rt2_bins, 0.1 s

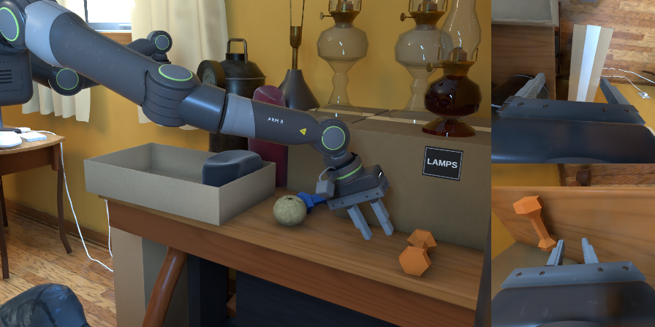R 362 -875 38, 26 -42 -87, -1 90 -44, 34. L 595 -82 163, 0 0 -100, 0 100 0, 110. Camera -484 -1159 396, 79 55 -26, 57 -82 1

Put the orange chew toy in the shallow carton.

0 123 123 136 119 131 130 176 128 128 128 128 128 128 0
